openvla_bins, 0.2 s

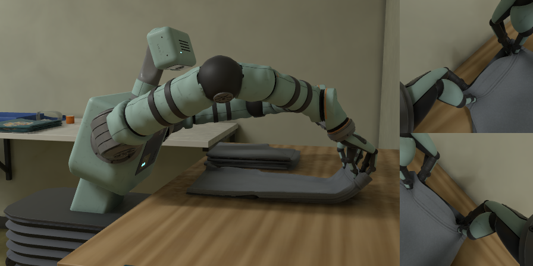R 384 103 1099, 2 97 26, 99 1 -10, 0, tips 14 32 104, 18 42 106, 3 38 103. L 405 85 1231, -3 100 2, -96 -4 27, 1, tips 13 -27 105, 18 -41 105, 3 -40 106. Base. Camera 325, 0 -99 -14

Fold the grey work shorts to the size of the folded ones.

124 122 128 128 128 128 0 128 128 128 128 128 128 128 128 128 124 122 128 128 128 128 0 128 128 128 128 128 128 128 128 128 128 128 128
